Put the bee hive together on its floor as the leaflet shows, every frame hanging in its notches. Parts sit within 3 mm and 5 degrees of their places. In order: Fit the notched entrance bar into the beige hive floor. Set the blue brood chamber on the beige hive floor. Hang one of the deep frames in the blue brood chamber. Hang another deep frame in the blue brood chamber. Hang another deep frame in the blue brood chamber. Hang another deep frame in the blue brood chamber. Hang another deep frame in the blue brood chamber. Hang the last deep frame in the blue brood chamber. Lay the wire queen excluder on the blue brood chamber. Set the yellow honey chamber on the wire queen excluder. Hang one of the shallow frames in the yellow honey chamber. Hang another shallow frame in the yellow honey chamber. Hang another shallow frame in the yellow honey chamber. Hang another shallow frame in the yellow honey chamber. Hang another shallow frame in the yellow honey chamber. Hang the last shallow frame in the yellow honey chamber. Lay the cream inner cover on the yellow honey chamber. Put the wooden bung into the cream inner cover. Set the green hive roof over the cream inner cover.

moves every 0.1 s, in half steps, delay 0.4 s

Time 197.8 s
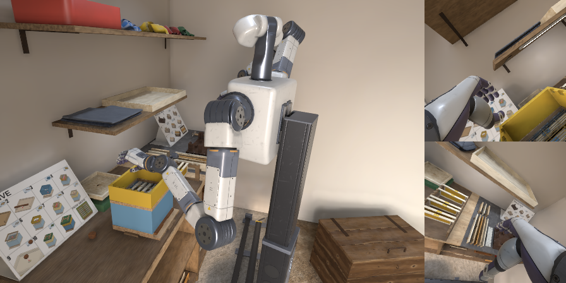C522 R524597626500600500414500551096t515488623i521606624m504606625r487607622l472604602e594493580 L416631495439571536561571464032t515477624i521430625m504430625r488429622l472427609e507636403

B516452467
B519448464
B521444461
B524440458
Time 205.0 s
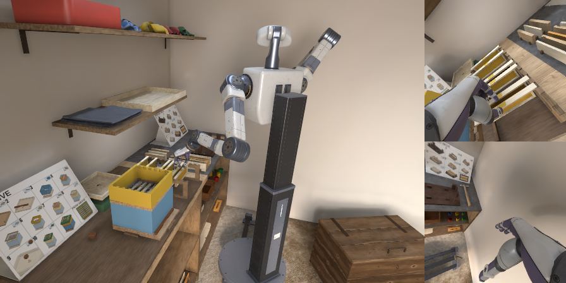C522 R634598730500600500450500587096t515488623i521606624m504606625r487607622l472604602e672493656 L464675584500600500596500473006t515469624i516439625m506457575r490460566l479461560e530614506

hold
L499506498
L499512498
L499516498
L500518500
L500518500
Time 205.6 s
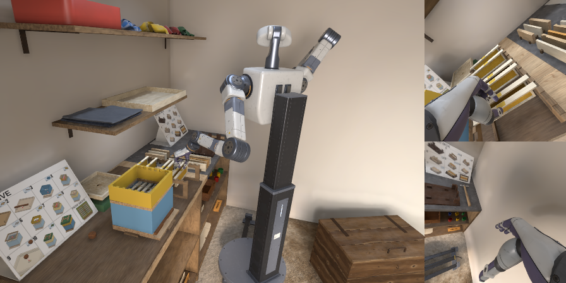C522 R634598730500600500450500587096t515488623i521606624m504606625r487607622l472604602e672493656 L464676584500600500596500473006t515469624i516439625m506457575r490460566l479461560e530614506

L500514500
L500508500
hold
hold
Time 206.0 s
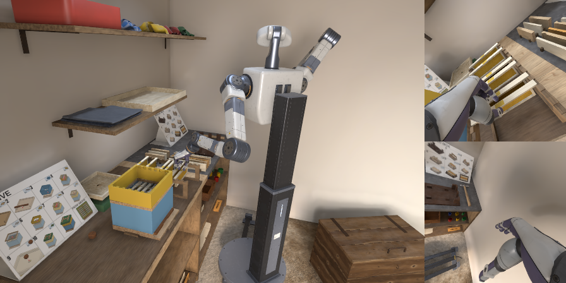C522 R634598730500600500450500587096t515488623i521606624m504606625r487607622l472604602e672493656 L463679583500600500596500473006t515469624i516439625m506457575r490460566l479461560e531615507

Lt500494500i500503501
hold
Li500504500
Lt500498499
Lt500493497i501508497m500500498r500500498l500500498
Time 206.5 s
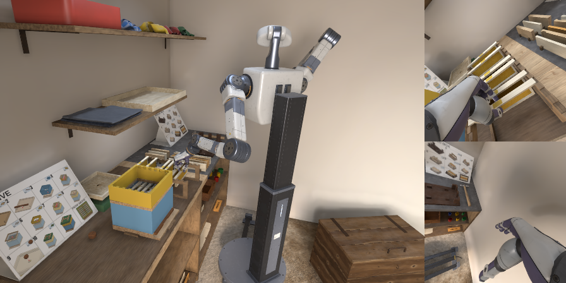C522 R635598730500600500450500587096t515488623i521606624m504606625r487607622l472604602e672493656 L463681583500600500596500473006t515469624i516439625m506457575r490460566l479461560e531615508

Lt501492497m500500497r500500497
Lt501491497i502508497l501500497
Lt501491498i501508498m500500497r500500497
Lm500500497r500500497l501499497
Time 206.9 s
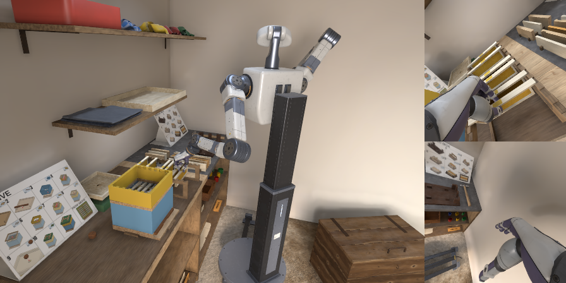C522 R634598730500600500450500587096t515488623i521606624m504606625r487607622l472604602e672493656 L463681584500600500596500473003t515466625i515440626m506457575r490460566l479461560e531615508

Lm500500497
Lm500500497r500500497l500500498
L500498500m500500497r500500497l500500498
L500490500
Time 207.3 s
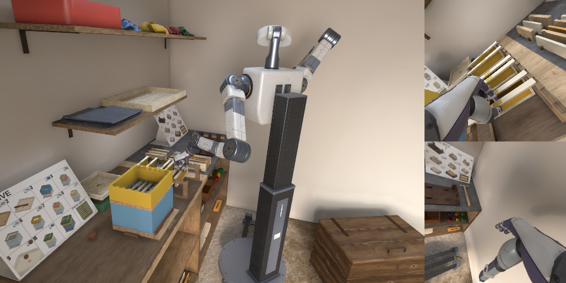C522 R634598730500600500450500587096t515488623i521606624m504606625r487607622l472604602e672493656 L463681583500600500596500473002t515465624i516441626m506456571r490460563l479461557e531615508

L500476500m500500497r499499498l500499498
L500454500
L500438500e484482482
L496440498
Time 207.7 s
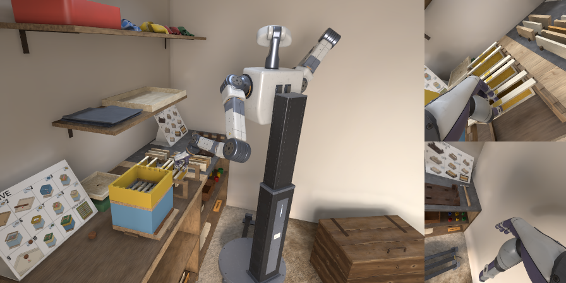C522 R634598730500600500450500587096t515488623i521606624m504606625r487607622l472604602e672493656 L463680584500600500596500473002t515465625i516441626m506456568r491460559l479460554e531615508

L491448495500500497500m500499499r500498499l500499500
L472450486501502494500
L454450477500504490500
L437444468501504489500
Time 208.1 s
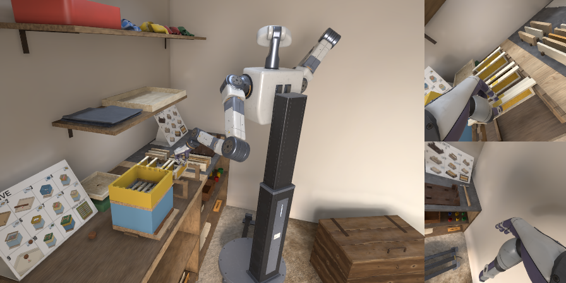C522 R634598730500600500450500587096t515488623i521606624m504606625r487607622l472604602e672493656 L463671584500600500596500473002t515465625i516441626m506456565r490459558l478459552e529613505

L427438461e461470485
L428430457500502497500e492502503
L436424451e507524515
L444424445498502501500e508530519
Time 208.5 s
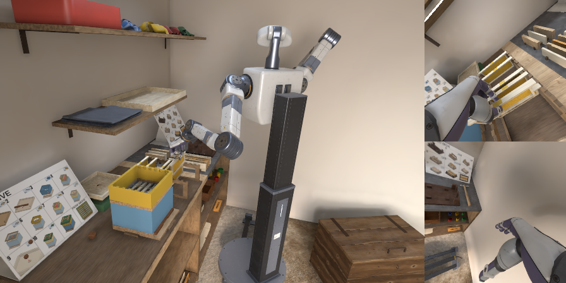C522 R635598730500600500450500587096t515488623i521606624m504606625r487607622l472604602e672493655 L456659580505600500596495471002t515465625i516441626m506455565r490457557l478458552e521607501

L448428436498500504500e498508504
L448440426e497500500
L447452419498500504500e500504503
L448468411499500506500
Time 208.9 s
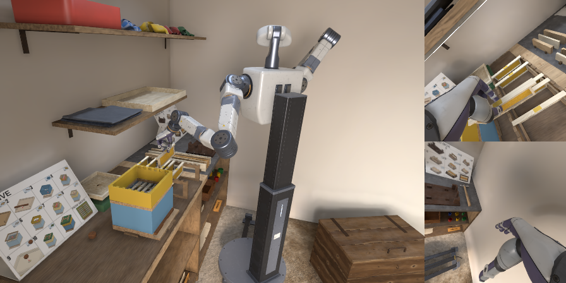C522 R634598730500600500450500587096t515488623i521606624m504606625r487607622l472604602e672493656 L442643570507600501595493470002t515465625i516441626m506455564r490457557l478458552e517605500

L450480407501498504500e503502500
L452488403500498503500e499512508
L455496403500498503500
L454504402498498504500
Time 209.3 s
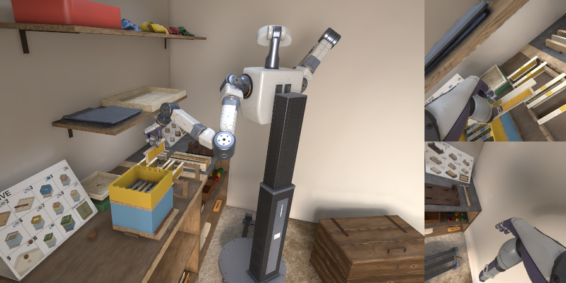C522 R634598730500600500450500587096t515488623i521606624m504606625r487607622l472604602e672493656 L430631553504600500595496470002t515465625i516441626m506455564r490457557l478458552e516607502

L451508401498498504500
L452514413500498503500
L458520426500498503500
L469518451
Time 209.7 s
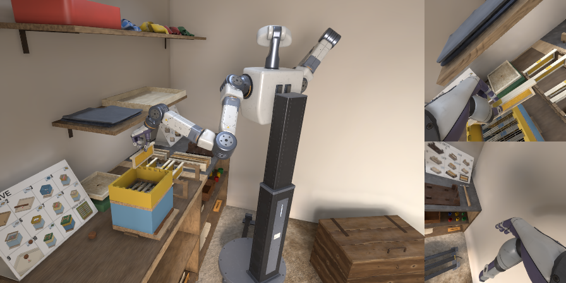C522 R635598730500600500450500587096t515488623i521606624m504606625r487607622l472604602e672493656 L420629532502600500596498471002t515465625i516441626m506455564r490457557l478458552e516608502

L479514473
L490506490
hold
hold
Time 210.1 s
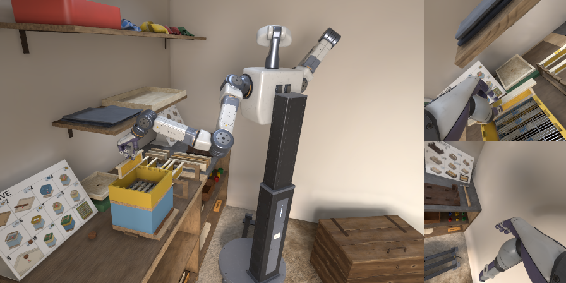C522 R634597730500600500450500587096t515488623i521606624m504606625r487607622l472604602e672493656 L411633514501600500596500472002t515465625i516441626m506455564r490457557l478458552e513605501

hold
L500510497
L499522496500498500500
L500542497
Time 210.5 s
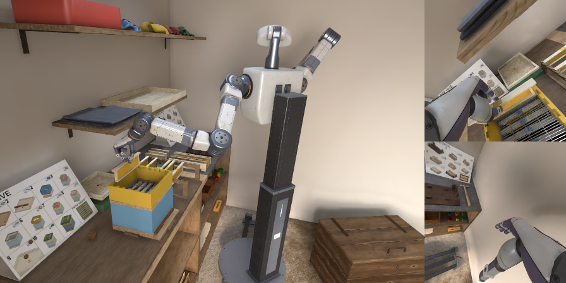C522 R634598730500600500450500587096t515488623i521606624m504606625r487607622l472604602e672493656 L409634512500600500596500472002t515465625i516441626m506455564r490457557l478458552e511605501

L500554500
L500550500498500501500
L501538502
L501526502496500501500
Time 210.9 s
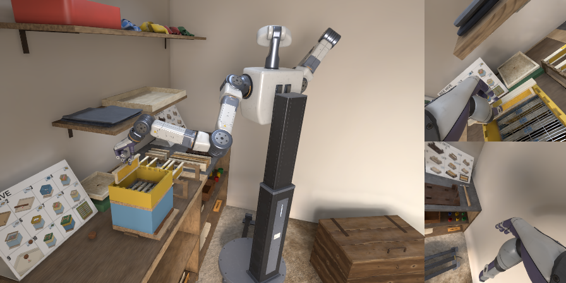C522 R634598730500600500450500587096t515488623i521606624m504606625r487607622l472604602e672493656 L409637512500600500596500473002t515465625i516441626m506455564r490457557l478458552e511605501

L501514502494500502500
L501506502
L500502500498500501500
hold
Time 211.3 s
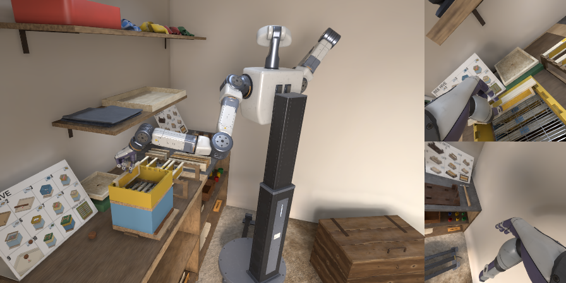C522 R634598730500600500450500587096t515488623i521606624m504606625r487607622l472604602e672493656 L409647512500600499596500473002t515465625i516441626m506455564r490457557l478458552e513609504

hold
L500500500497500502500
L501502502494502502500
L501504502493502501500
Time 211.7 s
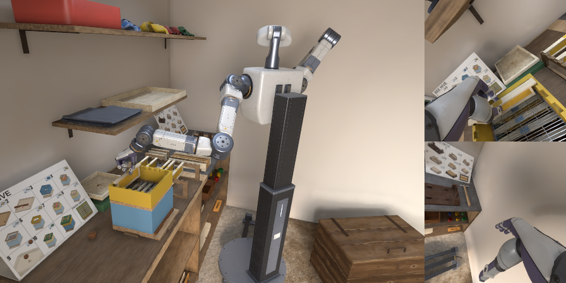C522 R634598730500600500450500587096t515488623i521606624m504606625r487607622l472604602e672493656 L409648512499600497596500473002t515465625i516441626m506455564r490457557l478458552e513610504

L501506502494500502500
hold
L500502500
hold
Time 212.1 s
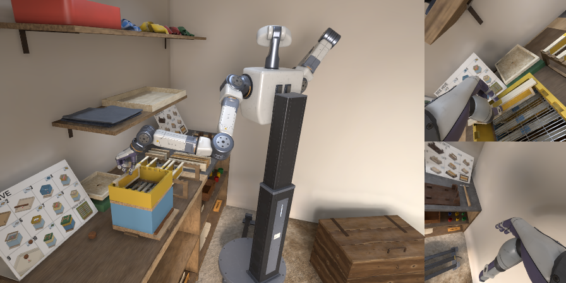C522 R634598730500600500450500587096t515488623i521606624m504606625r487607622l472604602e672493656 L409649512498600494596501472002t515465625i516441626m506455564r490457557l478458552e514610504

hold
Lt500494499i501507498
Lt500498499i500502499
Lt500501500i500499500
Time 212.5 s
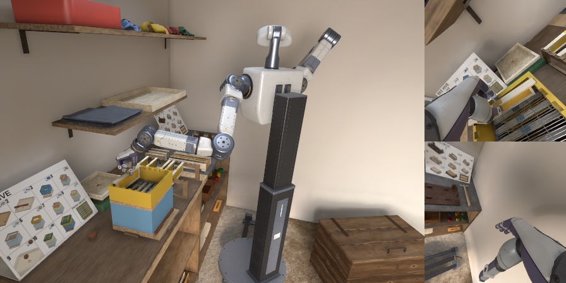C522 R634598730500600500450500587096t515488623i521606624m504606625r487607622l472604602e672493656 L409649512497600492596501472002t515465625i516441626m506455564r490457557l478458552e514610504

Lt500503500i499497500
Lt500503500i499496500
hold
hold
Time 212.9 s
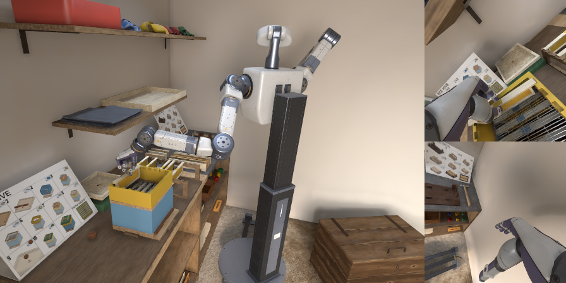C522 R634598730500600500450500587096t515488623i521606624m504606625r487607622l472604602e672493656 L409649512497600492596501472003t515466625i516441626m506455564r490457557l478458552e514610504

hold
Li500498500
hold
hold
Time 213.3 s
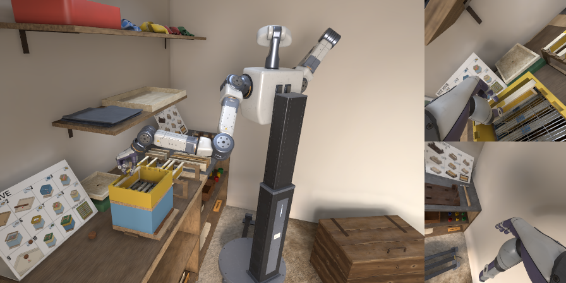C522 R635598730500600500450500587096t515488623i521606624m504606625r487607622l472604602e672493656 L409649512497600492596501472007t515469625i515438626m506455564r490457557l478458552e514610504

hold
L500490500
L502480503499500498500
L509472515i500501500m500500502r500500502l500500502
L519468531500500500500t500499500m500503504l501502505
L533478553503500500500m500502505r500503504
L545492571i500501500m500500503r500502504l500501503
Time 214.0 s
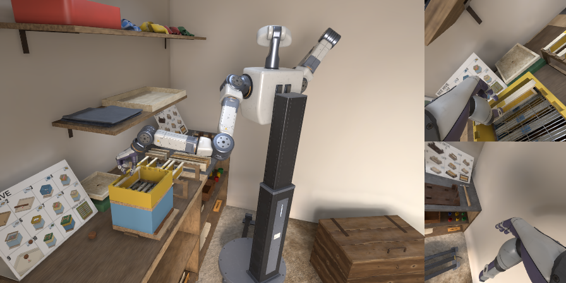C522 R634598730500600500450500587096t515488623i521606624m504606625r487607622l472604602e672493656 L409648512497600492596501472009t515469625i515436626m506455564r490457557l478458552e514610504

L554506582503500498500i500501500m500500502r500501503l500500502
L555516587503500498500m500500502r500500502l500500502
L553522585503500498500m500500502r500500502l501501502
L552526584503500498500m500500502r500500502
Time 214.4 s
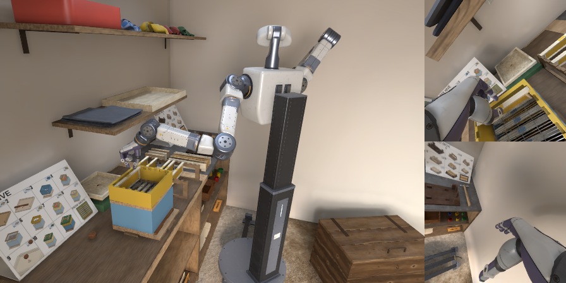C522 R634597730500600500450500587096t515488623i521606624m504606625r487607622l472604602e672493656 L413643518497600492596501472007t515469625i515436626m507457568r490458560l479460556e517610504

L554530582m500500502r500500502
L555534584504500499500m500500502r500500502
L554536582m500500502e534520524
L553536581503500498500e522498498
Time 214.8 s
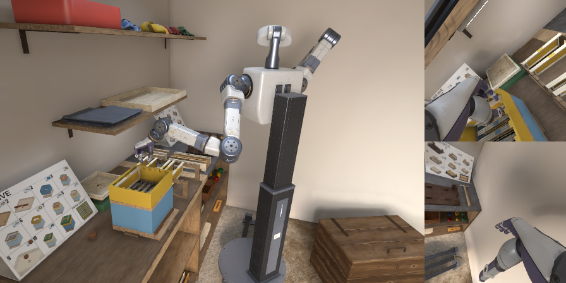C522 R634598730500600500450500587096t515488623i521606624m504606625r487607622l472604602e672493656 L425645537498600494596500473006t515469625i515437626m507457570r490460563l478460559e525615508

L552538576503500498500m499499502e514490492
L550540578e505490491
L551542579504500499500e499494493
L551544575e496500498
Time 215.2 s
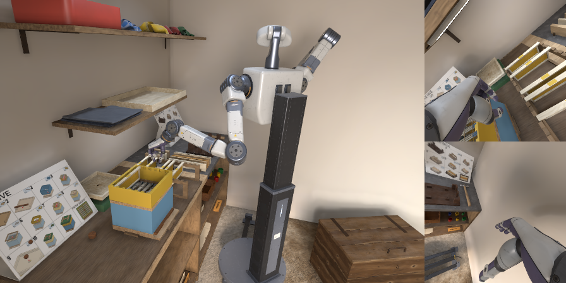C522 R634598730500600500450500587096t515488623i521606624m504606625r487607622l472604602e672493656 L435652552498600496596500473006t515469625i515437626m507457572r490460565l479461559e533621514

L548548569e500510510
L539548561502500499500e499514516
L528544542503500498500e493506508
L516538523e495504504
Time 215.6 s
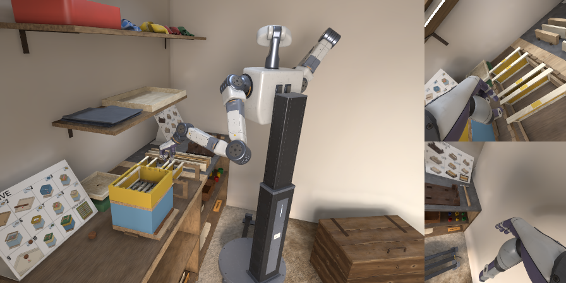C522 R634598730500600500450500587096t515488623i521606624m504606625r487607622l472604602e672493656 L447661572499600498596500473007t515469625i515437626m506456574r490460566l479461559e534620513

L506530508e502504503
L501522502e505504504
Le504500502
hold
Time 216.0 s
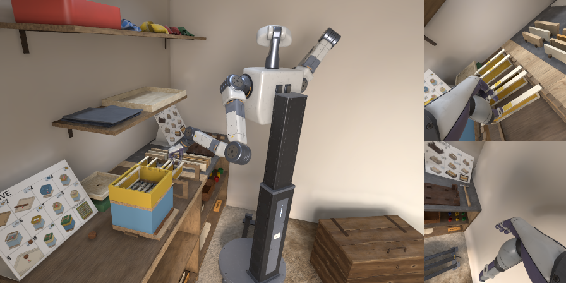C522 R635598730500600500450500587096t515488623i521606624m504606625r487607622l472604602e672493656 L456671585500600499596500473007t515469625i515437626m506456575r490460566l479461559e533622515

L500500500
hold
hold
L499506498
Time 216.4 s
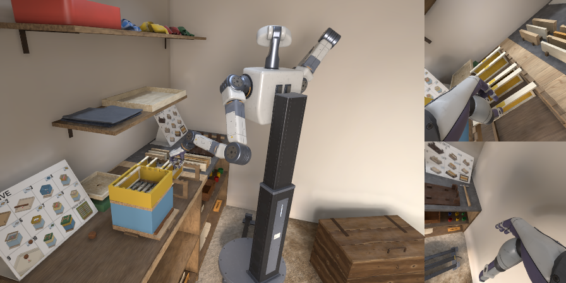C522 R634597730500600500450500587096t515488623i521606624m504606625r487607622l472604602e672493656 L456676586500600500596500473007t515469625i515437626m506456575r490460566l479461559e534622516

L499512498
L499516498
L500518500501498502500
L500518500e499500498
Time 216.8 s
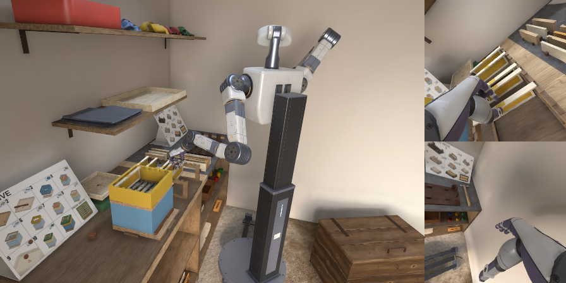C522 R634598730500600500450500587096t515488623i521606624m504606625r487607622l472604602e672493656 L456676586500600500596500473007t515469625i515437626m506456575r490460566l479461559e534622516

L500514500e488496491
hold
hold
hold
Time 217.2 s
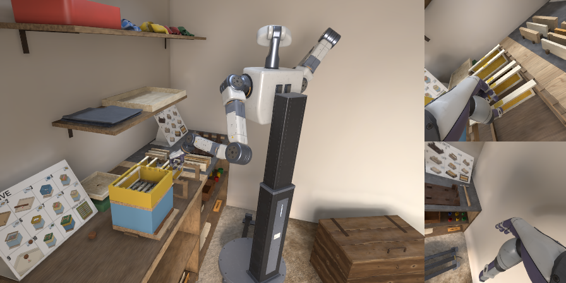C522 R634598730500600500450500587096t515488623i521606624m504606625r487607622l472604602e672493656 L456680586500600500597500474007t515469625i515437626m506456575r490460566l479461559e535623517

Lt500494500i500506500
hold
Lt500494500i501507500
Lt501496499i501504499
Lt501492497i502508497m500500497r500500498l500500498
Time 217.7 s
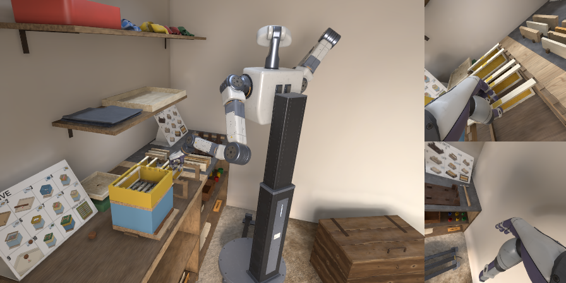C522 R634597730500600500450500587096t515488623i521606624m504606625r487607622l472604602e672493656 L456681586500600500597500474007t515469625i515437626m506456575r490460566l479461559e533622516

Li501509497r500500497
Lt500489497i501511497l501500497
Lt500490497m501500497r500500497
Lm501500497r500500497l501499497
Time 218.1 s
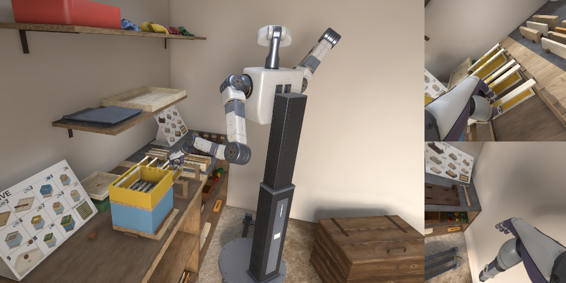C522 R635598730500600500450500587096t515488623i521606624m504606625r487607622l472604602e672493656 L456681586500600500597500474002t515466625i516440627m506456575r490460566l479461559e533622516

hold
Lm500500497r500500497l500500498
L500496500m500500497l500500498
L500486500
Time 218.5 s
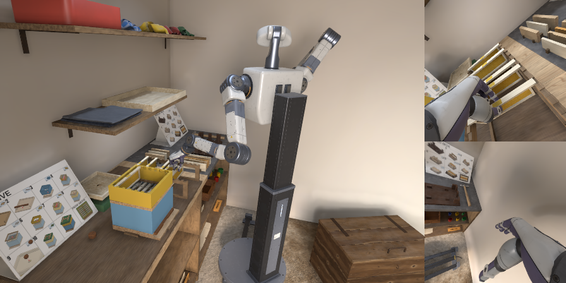C522 R634598730500600500450500587096t515488623i521606624m504606625r487607622l472604602e672493656 L456681586500600500597500474002t515465625i516441626m506456572r490460563l479461557e533622516

L500468500m500500497r500499499l500499499
L500448500
L499438498
L496438498t502490498r499499499l500499499
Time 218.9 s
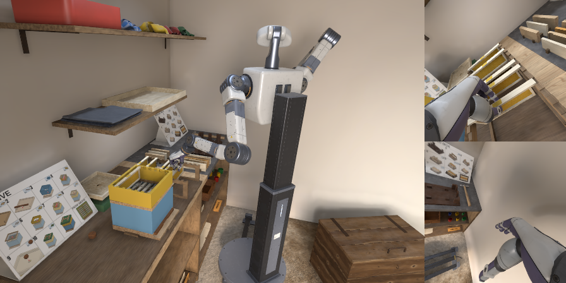C522 R634598730500600500450500587096t515488623i521606624m504606625r487607622l472604602e672493656 L456681586500600500597500474002t515465625i516441626m507456568r490460559l479461554e533622516

L484438492499502498500
L468436482
L454436470499502498500e445470469
L444434457
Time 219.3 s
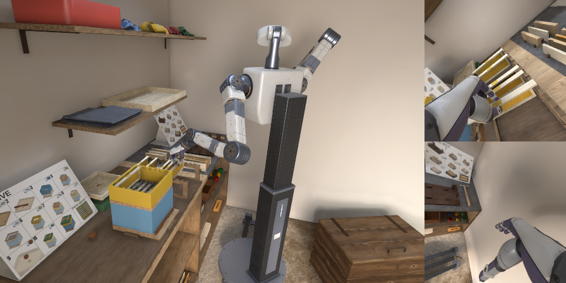C522 R634598730500600500450500587096t515488623i521606624m504606625r487607622l472604602e672493656 L456671585499600500597501474002t514465625i516441626m507456565r490459558l479460553e532621513

L444430447500500497500
L452430441499500498500
L457428435
L459430431e502480486
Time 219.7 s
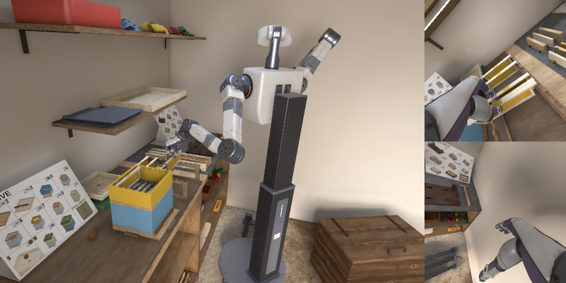C522 R635598730500600500450500587096t515488623i521606624m504606625r487607622l472604602e672493655 L452659583500600500596500473002t515466625i516441626m507456565r490458558l478459552e524616509

L461440424498500501500e514508505
L463454417e518512506
L461464411e512498496
L461474404e511506504
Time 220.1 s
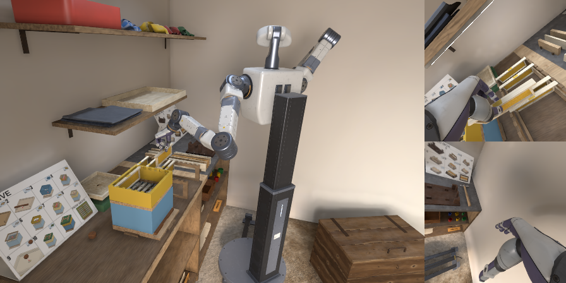C522 R634598730500600500450500587096t515488623i521606624m504606625r487607622l472604602e672493655 L439642569501600499596498473002t515466625i516441626m507456565r490458558l478459552e517607501

L462486403501500502500e508508504
L462494403
L464500401
L463504400501498502500
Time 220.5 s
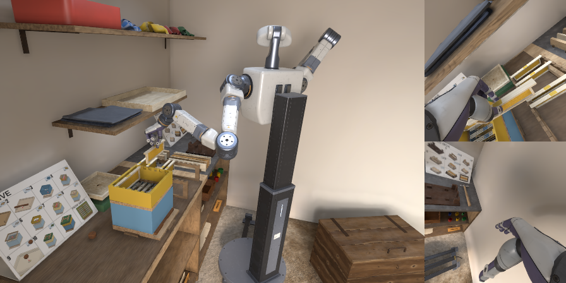C522 R634598730500600500450500587096t515488623i521606624m504606625r487607622l472604602e672493656 L431631551501600499596499473002t515466625i516441626m507456565r490458558l478459552e520607501

L464510409e489512511
L469518418e484520518
L477522442
L486520463
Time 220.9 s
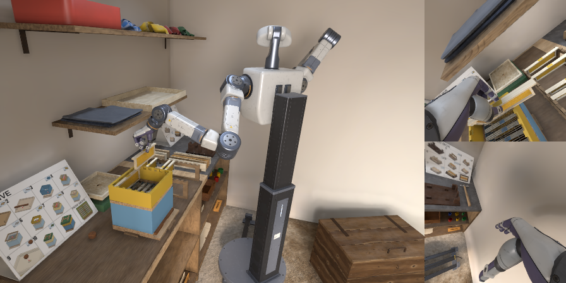C522 R634598730500600500450500587096t515488623i521606624m504606625r487607622l472604602e672493655 L423629530501600499596499472002t515466625i516441626m507456565r490458558l478459552e520606500

L492512481
L499504493
hold
hold
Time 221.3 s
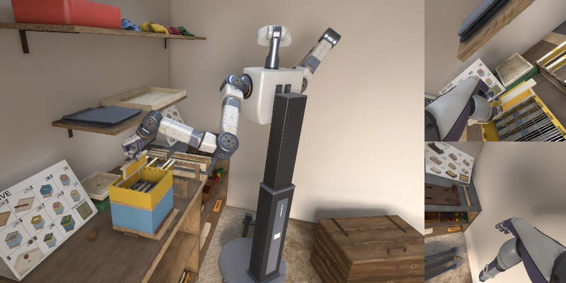C522 R634598730500600500450500587096t515488623i521606624m504606625r487607622l472604602e672493656 L417633513500600501596500473002t515466625i516441626m507456565r490458558l478459552e517608502

hold
hold
L499510498501500502500
L498522497
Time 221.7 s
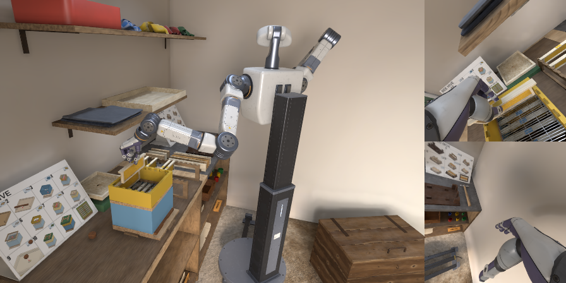C522 R634598730500600500450500587096t515488623i521606624m504606625r487607622l472604602e672493656 L416634510500600500596500473002t515466625i516441626m507456565r490458558l478459552e517608502

L499542498
L500556500502500499500
L500552500
L500540500
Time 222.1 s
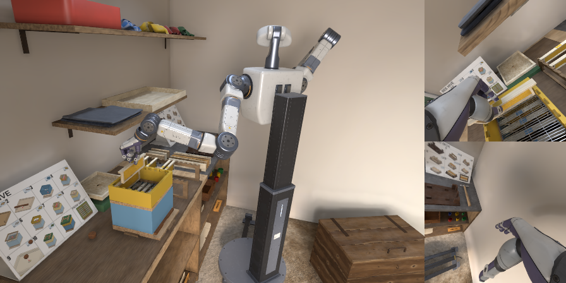C522 R634598730500600500450500587096t515488623i521606624m504606625r487607622l472604602e672493656 L416635510500600500596501473002t515466625i516441626m507456565r490458558l478459552e517608502

L500528500
L502520499
L500510500
hold
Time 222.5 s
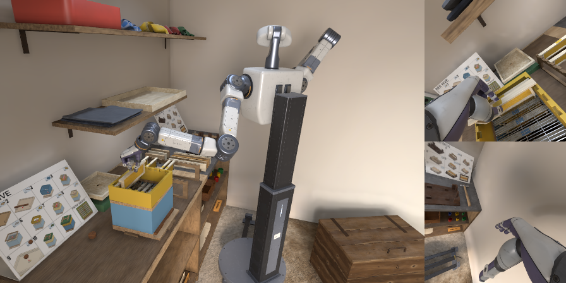C522 R634598730500600500450500587096t515488623i521606624m504606625r487607622l472604602e672493656 L416645510500600501596500473002t515466625i516441626m507456565r490458558l478459552e518612505

L500500500
hold
hold
L500502500498500501500
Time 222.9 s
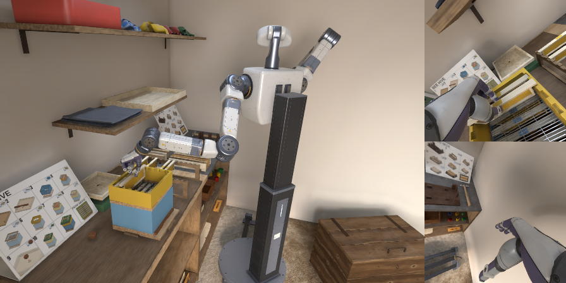C522 R634598730500600500450500587096t515488623i521606624m504606625r487607622l472604602e672493656 L416649510500600501596501473002t515466625i516441626m507456565r490458558l478459552e519613506

L503506500
L503508500498500501500
L500510500
hold
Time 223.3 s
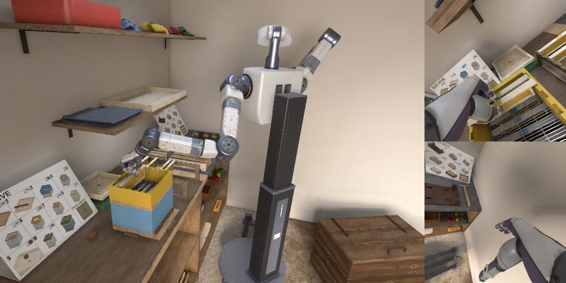C522 R634598730500600500450500587096t515488623i521606624m504606625r487607622l472604602e672493656 L416650510500600501596501473002t515466625i516441626m507456565r490458558l478459552e519613506

L500504500
hold
hold
Lt501491497i502509497r500499500
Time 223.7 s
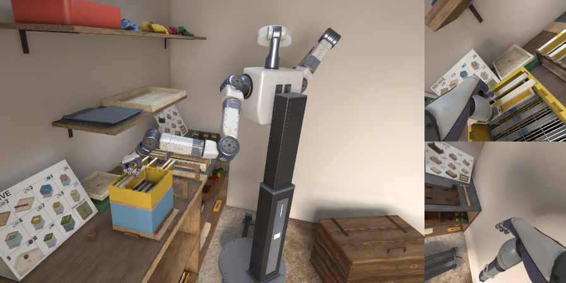C522 R634598730500600500450500587096t515488623i521606624m504606625r487607622l472604602e672493656 L416651510499600500596501473002t515466625i516441626m507456565r490458558l478459552e520614507

Lt500496499i500504499
Lt500501500i500499500r500501500
Lt500503500i499497500r500501500
Lt500505500i499496500
